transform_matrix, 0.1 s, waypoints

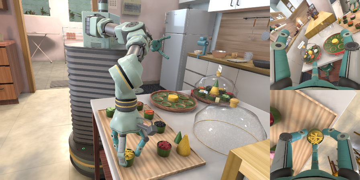R 338 -752 758, 6 -6 -100, -90 -43 -3, 46, tips 0 -31 147, 28 16 147, -27 15 147. L 434 26 998, 52 -85 -7, -85 -51 -12, 142, tips 0 82 147, 71 -41 147, -71 -41 147. Base. Camera 398 -1141 1110, -11 93 -35, 99 14 5
right matrix: 0.428 -0.902 0.061 0.338 -0.900 -0.431 -0.064 -0.752 0.084 -0.028 -0.996 0.758; gripper: 0.046; thumb: 0.000 -0.031 0.147; index: 0.028 0.016 0.147; middle: -0.027 0.015 0.147
left matrix: -0.061 -0.850 0.524 0.434 -0.122 -0.515 -0.849 0.026 0.991 -0.116 -0.072 0.998; gripper: 0.142; thumb: 0.000 0.082 0.147; index: 0.071 -0.041 0.147; middle: -0.071 -0.041 0.147
base: 0.000 0.000 0.000

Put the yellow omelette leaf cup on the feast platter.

right matrix: 0.428 -0.901 0.067 0.338 -0.900 -0.432 -0.062 -0.752 0.085 -0.034 -0.996 0.764; gripper: 0.030; thumb: 0.000 -0.030 0.147; index: 0.027 0.016 0.147; middle: -0.026 0.015 0.147
left matrix: -0.062 -0.849 0.524 0.434 -0.121 -0.515 -0.849 0.027 0.991 -0.116 -0.071 0.998
base: 0.001 0.000 -0.001
